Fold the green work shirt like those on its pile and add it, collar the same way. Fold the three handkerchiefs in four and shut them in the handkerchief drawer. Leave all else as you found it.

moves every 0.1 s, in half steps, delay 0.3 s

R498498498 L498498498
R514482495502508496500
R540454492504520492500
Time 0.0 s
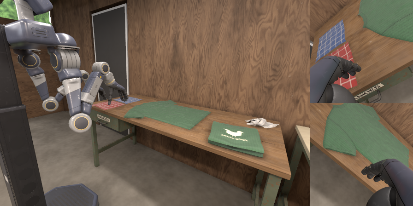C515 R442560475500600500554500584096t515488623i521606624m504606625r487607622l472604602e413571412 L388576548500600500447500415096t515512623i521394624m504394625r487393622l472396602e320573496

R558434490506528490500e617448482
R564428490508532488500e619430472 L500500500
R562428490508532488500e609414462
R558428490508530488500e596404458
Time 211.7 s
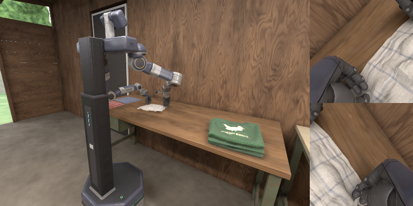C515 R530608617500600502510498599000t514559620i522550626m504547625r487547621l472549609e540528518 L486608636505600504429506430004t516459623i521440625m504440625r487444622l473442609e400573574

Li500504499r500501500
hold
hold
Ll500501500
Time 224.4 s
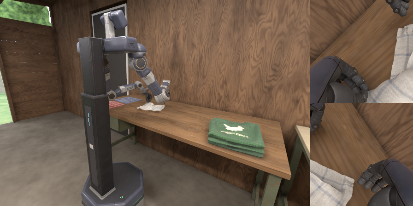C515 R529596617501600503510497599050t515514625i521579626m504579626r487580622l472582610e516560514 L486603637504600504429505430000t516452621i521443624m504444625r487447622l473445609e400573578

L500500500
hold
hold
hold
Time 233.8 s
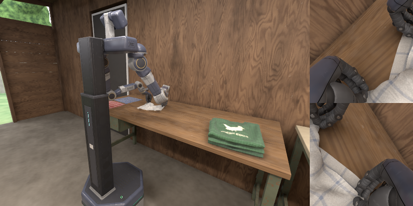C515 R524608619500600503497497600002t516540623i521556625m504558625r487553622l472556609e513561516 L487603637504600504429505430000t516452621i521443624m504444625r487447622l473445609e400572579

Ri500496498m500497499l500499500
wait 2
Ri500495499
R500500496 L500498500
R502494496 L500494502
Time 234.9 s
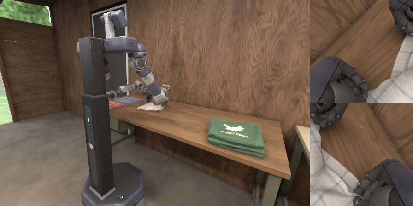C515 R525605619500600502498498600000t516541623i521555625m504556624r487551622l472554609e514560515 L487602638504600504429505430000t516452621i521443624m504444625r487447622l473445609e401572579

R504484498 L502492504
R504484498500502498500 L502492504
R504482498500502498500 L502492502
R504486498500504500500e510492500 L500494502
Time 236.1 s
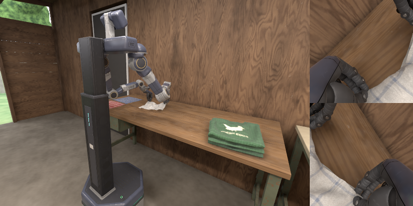C515 R530600622500600503505497600000t516541623i521555625m504556624r487551621l472553609e517557518 L489600642504600504429505430000t516452621i521443624m504444625r487447622l473445609e403571583

R512500510 L504502510
R510500508500502498500 L504502508
R504500502500502498500
hold
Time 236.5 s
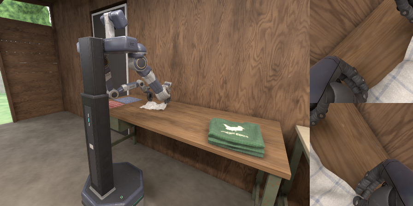C515 R533600624500600503508497600000t516541623i521555625m504556624r487551621l472553609e518555521 L490601645504600504429505430000t516452621i521443624m504444625r487447622l473445609e405570585

R498498498
L498498498
hold
hold
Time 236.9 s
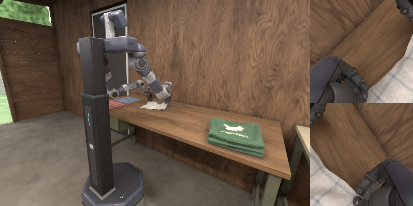C515 R534601625501600503509497600000t516541623i521555625m504556624r487551621l472553609e518555521 L491601645504600504429505430000t516452621i521443624m504444625r487447622l473445609e405570585

L498498498
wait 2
R496494494506500498500 L494494492506500498500
R494490488510500496500 L493488486510500496500
R493488484512500496500 L493486484512500494500
R493486486514500497500 L491486484514500495500
R495488486514500495500 L491488484514500497500
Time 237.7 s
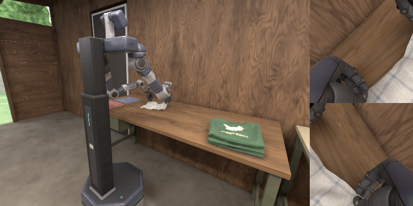C515 R533600624502600506509494599000t516541623i521555625m504556624r487551621l472553609e517557519 L490600644505600507429509430000t516452621i521443624m504444625r487447622l473445609e403571583

R495488486512500494500 L493490484512500496500
R493490486512500496500 L493490482512500494500
R493490486512500496500 L491490480512500494500
R493490482512500494500 L491490480512500496500
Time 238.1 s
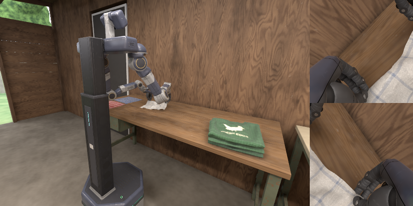C515 R532597621506598516508483598000t516541623i521555625m504556624r487551621l472553609e513562512 L488597641509598518429518432000t516452621i521443624m504444625r487447622l473445609e399573577

R493490482512500494500 L489490480512500496500
R491492482512500496500 L489492480514500495500
R491494482514500497500 L489496478514500495500
R491496480514500495500 L489496478512500494500
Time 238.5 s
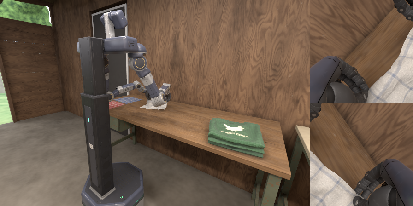C515 R531595619509597525508475596000t516541623i521555625m504556624r487551621l472553609e508566506 L487595638511596526430526434000t516452621i521443624m504444625r487447622l473445609e395574571

R493496480512500494500 L489496476512500496500
R493498480512500494500 L487498475512500496500
R491498480512500496500 L487498475512500494500
R491500480512498496500 L487500475514500495500
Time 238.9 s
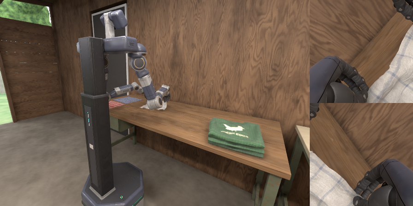C515 R530594615512593534507465593000t516541623i521555625m504556624r487551621l472553609e500570500 L485594633515592535431536437000t516452621i521443624m504444625r487447622l473445609e390575564

R491502480512500494500 L487502475514500497500
R491504480512500494500 L489504476512500496500
R491506480512500496500 L489506478512500494500
R493508480512500496500 L489508478512500494500
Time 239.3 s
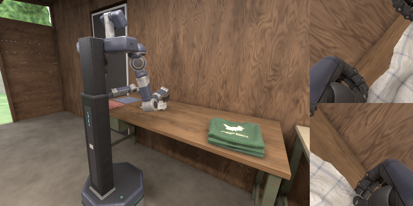C515 R528594611515589543505456590000t516541623i521555625m504556624r487551621l472553609e491573495 L482594628519588544433544441000t516452621i521443624m504444625r487447622l473445609e384575557

R491508482512500494500 L489508478512500496500
R493508482512500494500 L489510478514500497500
R493510482514500495500 L489512480514500495500
R493512484512500494500 L491512482512500494500
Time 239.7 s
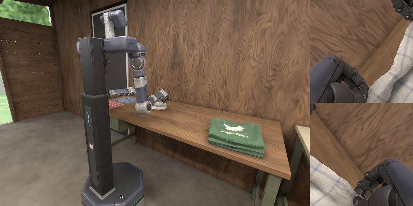C515 R526595607519583552503446584000t516541623i521555625m504556624r487551621l472553609e479575492 L480595623522582553434553446000t516452621i521443624m504444625r487447622l473445609e379574551

R495514484512500494500 L491512482512500496500
R495516486512498496500 L491514482512500496500
R495516486512498494500e461496515 L493516484512500494500
R495516486512500494500e461496517 L493518486514500495500
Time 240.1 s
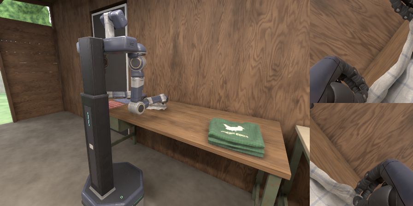C515 R525598604522577560501438578000t516541623i521555625m504556624r487551621l472553609e467575493 L478598619525575561436560452000t516452621i521443624m504444625r487447622l473445609e375572547

R494516488514500495500 L493516486514500495500e492498492
R494516488512500494500 L491516486512500496500
R496514488512500494500 L493516486512500496500
R496508492 L496508492508500496500
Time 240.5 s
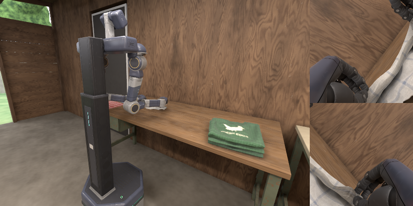C515 R524601602523571567499431573000t516541623i521555625m504556624r487551621l472553609e460574496 L477601617527569567438566457000t516452621i521443624m504444625r487447622l473445609e373572545

hold
hold
hold
Rt500506498m500498500r500501500l500501500 L500498498t501497499i500504499r500499500l500499500
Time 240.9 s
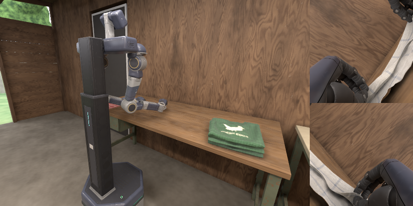C515 R524603600525565572497427568000t516541623i521555625m504556624r487551621l472553609e457574498 L476603615529563572440570462000t516452621i521443624m504444625r487447622l473445609e372571545

Rt500501500i500499499m500501500r500504500l500504500 Lt500504501i500501500m500499500r500497500l500497500
Rt499495501i500503500m500503501r500508500l501506500 L498498498t500511503i500498501m500497501r500494500l500494500
Rt499493501i500505500r500508500l500506500 Lt500513503i500497501m500496501r500494500l500494500
Rm500503501l500506500
Lr500498500l500498500
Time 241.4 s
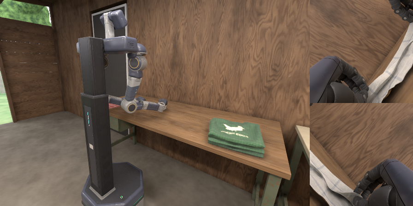C515 R524603600525565571497427568002t515540623i521556625m504557625r487555621l473557609e457574498 L476603615529563572440570462000t515457622i521443625m504443625r487444621l473442609e372571545

Rt500496501i500503501m500503500r500503500l500504500 Lt500504500i500497500m500497500r500497500l500497500
R498498496l500503500 L498498498r500497500l500497500
Ri500502500
hold
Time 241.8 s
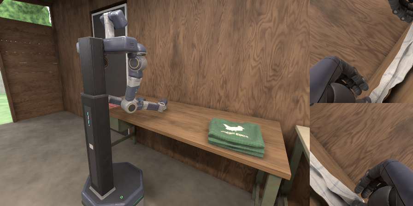C515 R524603600525565571497427568012t515533624i521561625m504561626r487561621l473563609e457574498 L476603615529563572440570462012t515467624i521440626m504439625r487439621l473437609e372571545

Rt500498500i500503500m500503500r500503500l500503500 Lt500503500i500497500m500498500r500497500l500497500
R498498498 L498498496
Rr500502500 Li500498500m500498500
hold
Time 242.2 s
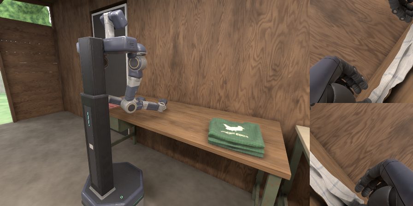C515 R524603600525565571497427568017t514531625i521563625m504563625r487564621l473566609e457574498 L476603615529564572440570462017t515469624i521437626m504437625r487437622l473435609e372571545

Rt501497500i500502500m500503500r500502500l500502500 Lt500503500i500498500m500497500r500498500l500498500
R498498498
Ri500502500l500502500 Lt500502500i500498500r500498500l500498500
hold
hold
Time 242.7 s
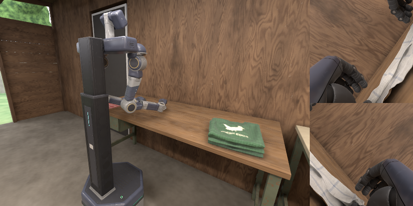C515 R524603599525565571497427568025t515527625i521567626m504567625r487567621l472569609e456574498 L476603614529564572440570462025t515473624i521433626m504433625r487433622l473431609e371571545

hold
R498496496496500502500 L498496496496500502500
R496494490488500504500 L496494490488500504500
R495492486482500505500 L493492486482500505500
R493490486482500507500 L493490484480500507500
R495490484480502507500 L495488484480500507500
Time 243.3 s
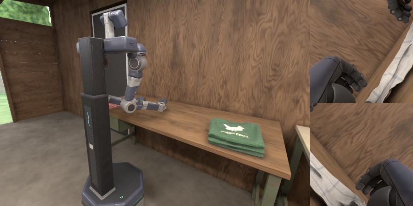C515 R523603599524569569498430571026t515527625i521567626m504568626r487567621l472570609e455573498 L475603613528567569439568459026t515474624i521433626m504433625r487432622l472430609e371571544

R495490486480500507500 L495490486480500507500
R496488492480498507500t500501500i500499500m500499500r500499500l500499500 L496488494480498507500t500499500i500501500m500501500r500501500l500501500
R502484504478498507500 L502486506478498507500
R506482512476498509500t500502500i500498500m500498500r500498500l500498500 L506484512476496509500t500498500i500502500r500502500l500502500
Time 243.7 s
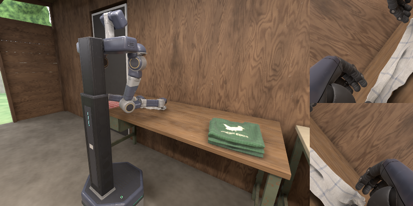C515 R522601595520579557502441581026t515527625i521567626m504568626r487567621l472570609e454573497 L474601610524578558436557449026t515474624i521433626m504433625r487432622l472430609e371570539

R505482514474496509500 L506482512474496509500t500493499i500504499m500502499
R503484514474496509500t500504499i500498499r500498500l500498500 L505482514474496509500t500499500i500501500m500501500r500502500l500502500
R503482514476498507500t500508498i500496499m500498499l500498500 L505482514474496509500t500495499i500503499m500502499
R503482514478498507500t500503500i500499500m500499500r500498500l500497500 L505482514474496509500t500501500i500499500m500499500r500502500l500502500
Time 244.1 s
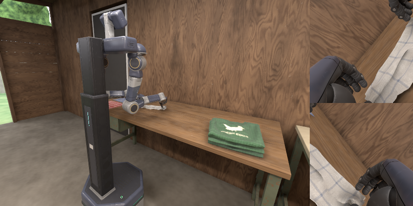C515 R522599596515588544503455589023t515528625i521566626m504566625r487566621l472568609e469575493 L474599611518587545434545439023t515472624i521434626m504434625r487434622l472432609e376572544

R503482516476496509500t500504499i500498500m500498500l500498500 L503484514474496507500t500496499i500502499m500501500r500502500l500502500
R503482516476496509500t500498500i500501500m501500500r500498500l500498500 L503484514474496507500t500502501i500499501m500499501r500503500l500503500
R503482514476498509500t500503499i500498499m500498499 L503482514474496509500t500498500i500501500m500501500r500502500l500502500
R503482514476498507500t500499501i500498500m500497500r500498500l500498500 L503482516474496509500t500500501i500501501m500503500r500502500l500502500
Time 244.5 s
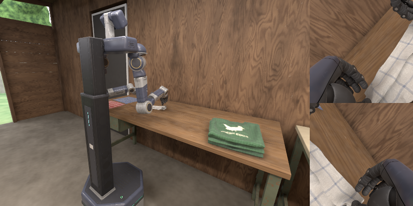C515 R523595599509596527502473596016t515533624i521563625m504565625r487564621l472566609e494572493 L476595614510596527434527430018t515468624i521436625m504435625r487436622l472434609e383575556

R505482516476496507500t500500501i500500501m500499500 L503484516474496509500t500499500i500501500m500501500
R502486512482498507500t500504499i500498500m500499500 L504488512480496505500t500494498i500504499m500502499
R500492504492500504500t499500500i500501500 L502492504t500499500i500501500m501500500
Rt500504499i500498499m500498500 Lt500496499i500503499m500502500
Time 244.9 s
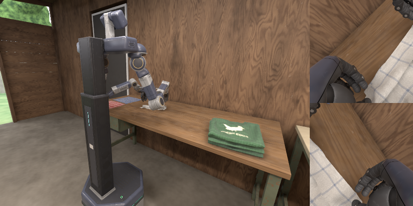C515 R525592602502600508501492600013t515534624i521561625m504562625r487562621l472564609e511565501 L477592617503600508435508425016t515467624i521437625m504437625r487438622l472437609e392575569

Rt500497501i500499501 Lt501492498i500505499m500503500
Rt500501500i500499500m500501500 Lt500502501i500500501m500502500
Rt500497501m500500501 Lt500501501i500499501m500499500
Lt499506502i500498501m500500501
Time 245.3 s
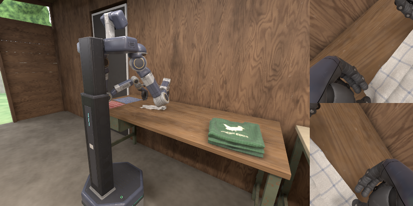C515 R525591603500600502501498600010t515536624i521561625m504561625r487561621l472563609e514563503 L477591618502600501436502423010t515464623i521440625m504438625r487439622l472437609e393575572

R498500500m500499500 L498500502
R498500500 Lm500501500
L498500500
hold
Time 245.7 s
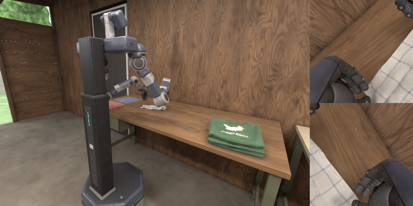C515 R525591603500600502501498600012t515534624i521560625m504561626r487561621l472563609e514563503 L477591618502600501436502423011t515465624i521440626m504439625r487439622l472437609e393575572

hold
R496500494500488500500t500499500i500501501m500501500r500501500l500501500 L498502494500512500500t500501500i500499500m500499500r500499500l500499500
R492504490500474500500t500498500i500502501m500502500r500502500l500502500e514490495 L496504490500526500500t500502500i500498500m500498500r500498500l500498500
R490506490500470500500e516490495 L496504490500530500500
R490504490500472500500t500498500i500502500m500502500r500502500l500502500e512492496 L498504490500530500500t500502500i500498500m500498500r500498500l500498500
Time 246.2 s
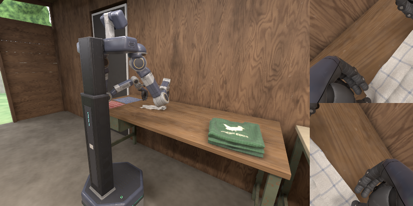C515 R525591603500600502499498600012t515533625i521560625m504560625r487561621l472563609e514563503 L477591618502600501435502424012t515466624i521440626m504439625r487439622l472437609e393575571

R490504488500472500500 L496506490500530500500
R492506490500472500500t500498500i500502500m500502500r500502500l500502500 L496506488500528500500t500502500i500498500m500498500r500498500l500498500
R490506490500472500500 L496506488500528500500
R490504488502470500500t500498500i500502500m500502500r500502500l500502500 L496504490500530498500t501502500i500498500m500498500r500498500l500498500
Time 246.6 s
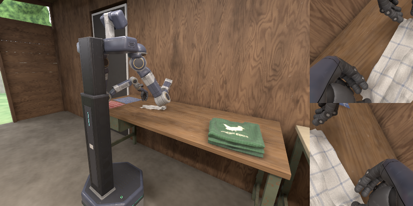C515 R523592600500600502475498597017t515531625i521563626m504563625r487564621l472566609e517561502 L477592615502600501418502443017t515469624i521437626m504437625r487436622l472434609e391575569

R492504488500472500500 L496504490500530498500
R492504490500472500500t500498500i500502500m500502500r500502500l501502500 L496504490500528500500t500502500i500498500m500498500r500498500l500498500
R490504490500472500500r500501500 L496506490500528500500t500502500r500499500
R490506490500472500500t500498500i500502500m500502500r500502500l500502500 L498506490500528500500t500502500i500498500m500498500r500498500l500498500
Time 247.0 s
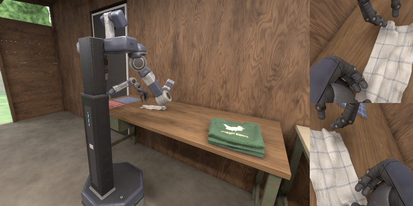C515 R522594598499600502456498590021t515529625i521565626m504565625r487566621l472567609e519560503 L476594613502600501408502460021t515471624i521436626m504435625r487434622l472433609e390575568

R490506490500472500500r500501500 L496506490500530500500r500499500
R492504488500472500500t500498500i500502500m500502500r500502500l500502500 L496504490500530500500t500502500i500498500m500498500r500498500l500498500
R490504488500472500500 L496504490500528500500m500499500
R490504490500472500500t501498500i500502500m500502500r500502500l500502500 L496506490500528500500t500502500i500498500m500498500r500498500l500498500
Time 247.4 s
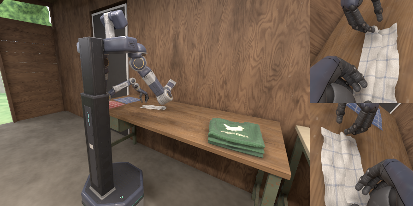C515 R520595596499600502438498578025t515527625i521567626m504567625r487568621l473569609e521558504 L476595611502600500402502481025t515473624i521434626m504433625r487432622l472431609e390575569

R490506490500470500500m500501500e515484515 L496506490500528498500m500499500
R492506490500470500500t500498500i500502500m500502500r500502500l500502500 L496506490500528500500t500502500i500498500m500498500r500498500l500498500
R492504490500472500500t500498500m500501500 L498504490500530500500t500502500r500499500
R490504488500472502500t500498500m500502500l500502500 L498504488500530500500t500503500i500498500m500498500r500498500l501498500
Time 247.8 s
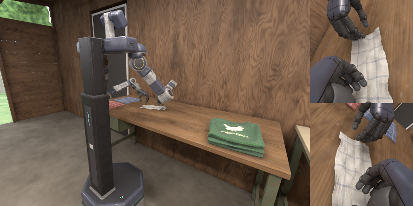C515 R518597594498600502420498561029t515525624i521569626m504569625r487570622l472572609e523555507 L476597609503600500400503506029t515475624i521431626m504431625r487430622l472428609e391575571

R490504488500472500500i500501500r500501500 L496506488500528500500t500502500r500499500
R490504490500474500500t500499500 L496506490500526500500
R494502494500484500500 L496502494500516500500
hold
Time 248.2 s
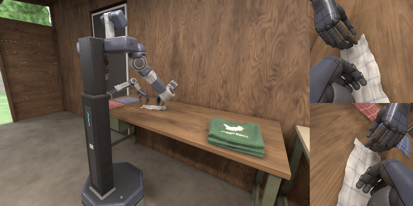C515 R517598592498600501410497544033t515523624i521571626m504571625r487571622l472574609e525553510 L475598607502600500403502526033t515477624i521429626m504429625r487428622l473426609e392574575

hold
hold
hold
R498500498
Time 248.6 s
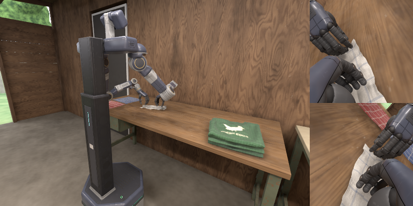C515 R516598591498600501406497535034t515523624i521571626m504571625r487572622l472574609e525552511 L475598606502600499406502535034t515478624i521429626m504428625r487428622l473426609e393574576

L500498498
R498498498
hold
L498498498
hold
R498500498 L498502498
R498512500 L500512500
R498524500 L502522500
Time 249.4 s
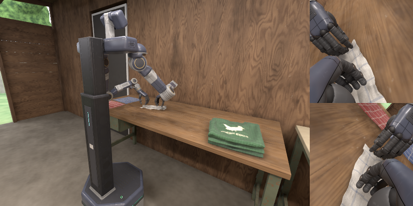C515 R516598591498600501407497535034t515523624i521571626m504571625r487572622l472574609e525552511 L475598606502600499406502535034t515478624i521429626m504428625r487428622l473426609e393574576

R498528500 L502528500
R498526500 L502528498
R500524498 L500524498
R500520498 L498520498
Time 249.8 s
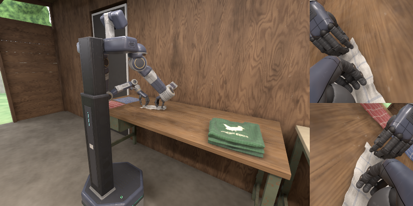C515 R516603591497600501407497535034t515523624i521571626m504571625r487572622l472574609e524553511 L476603606502600499406502535034t515478624i521429626m504428625r487428622l473426609e392574575

R498516498 L498516500
R498512500 L498514500
R498506500
hold
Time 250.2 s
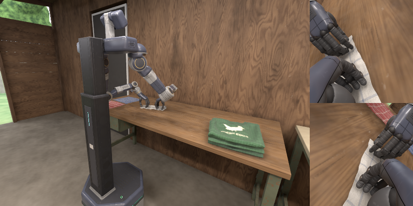C515 R516607591498600501407497535034t515523624i521571626m504571625r487572622l472574609e523554511 L476607606502600499406502535034t515478624i521429626m504428625r487428622l473426609e392574574

hold
R498506500t500504500i500494500m500496500r500496500l500496500 L500506500t500496500i500505500m500504500r500504500l500503500
Rt500505500m500495500r500495500l500495500 Li500506500m500505500r500505500l500504500
R496506500i500493500m500495500r500495500l500495500 L502506498i500506500m500505500r500505500l500504500
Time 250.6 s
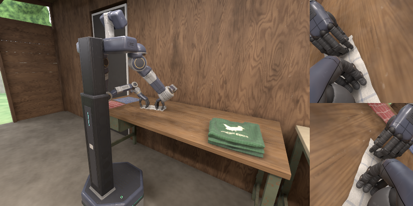C515 R516607591498600501407498535034t515523624i521571626m504571625r487572622l472574609e523554512 L476608606502600500406502535034t515477624i521429626m504428625r487428622l473426609e392574574

R494506500t500505500i500493500m500495500r500495500l500495500 Lt500495500i500507500m500505500r500505500l500505500
Rt500505500i500493500m500495500r500495500l500494500 L502508498i500507500m500505500r500505500l500505500
R494506500t500505500i500493499m500495500r500495500l500494500 Lt501495500i500507499m500505500r500505500l500505500
Rt500505500i500493499m500495500r500495500l500494500 L500508498t500495500i500507499m500505500r500505500l500505500
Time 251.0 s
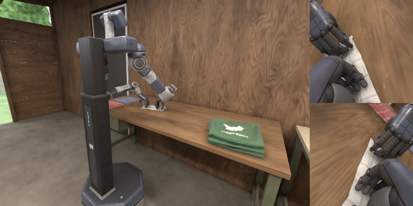C515 R516607591498600501407498536024t515525624i521563626m504565625r487566622l472568609e523554512 L476607606502600500406502535025t514475624i521435626m504435625r487434622l473431609e392574575

R494506500t500506500i500494500m500495500r500495500l500494500 Lt500495500i500506500m500505500r500505500l500505500
R494506500t500506500i500495500m500495500r500495500l501494500 L502508496t500494500i500505500m500505500r500505500l500505500
R494506500t500506500i500495500m500495500r500495500l501494500 Lt500493500i500505500m500505500r500506500l500505500
R494506500t501507500i500494499m500495500r500495500l500494500 L502508498t501492500i500506500m500505500r500506500l500506500
